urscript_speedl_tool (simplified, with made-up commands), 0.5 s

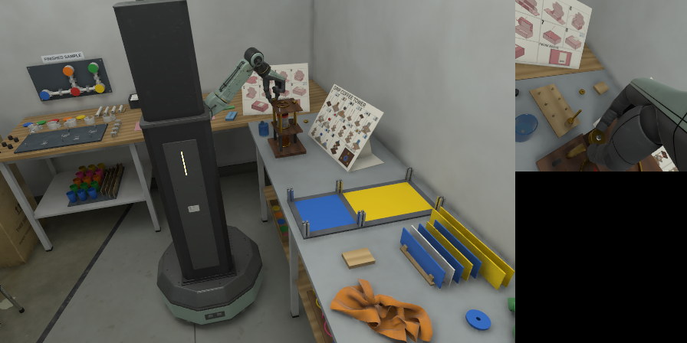R 35 628 1636, 0 100 0, 75 0 66, 9, tips 19 36 148, 21 76 150, 8 53 87, -13 48 77. Base. Camera 885, -4 54 84, 100 7 0

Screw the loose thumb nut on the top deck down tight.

speedl(in_tool([0.000, 0.000, 0.001, 0.00, 0.00, 0.40]), a=5)
rq_move(255)
set_thumb([0.000, 0.005, -0.002])
set_index([0.001, -0.008, -0.003])
set_middle([0.000, 0.002, -0.012])
set_ring([0.000, 0.002, -0.009])
set_base([0.000, 0.000, 0.000])
